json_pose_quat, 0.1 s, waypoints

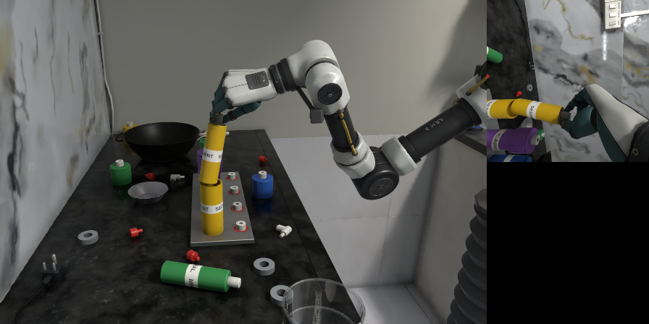R 546 -469 276, 25 -71 -66, 96 10 25, 3, tips 15 34 124, 16 60 125, 6 45 63, -10 43 56, -22 42 51. Base. Camera 904 256 503, -46 -81 -37, -87 50 0
{"arm": {"position": [0.546, -0.469, 0.276], "rotation": [0.371, 0.645, 0.644, -0.179], "gripper": 0.003, "thumb": [0.015, 0.034, 0.124], "index": [0.016, 0.060, 0.125], "middle": [0.006, 0.045, 0.063], "ring": [-0.010, 0.043, 0.056], "little": [-0.022, 0.042, 0.051]}, "base": [0.000, 0.000, 0.000]}

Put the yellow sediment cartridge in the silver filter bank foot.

{"arm": {"position": [0.536, -0.470, 0.273], "gripper": 0.000, "thumb": [0.021, 0.070, 0.106], "index": [0.023, 0.024, 0.105], "middle": [0.006, 0.044, 0.063], "ring": [-0.010, 0.044, 0.056], "little": [-0.021, 0.042, 0.051]}}
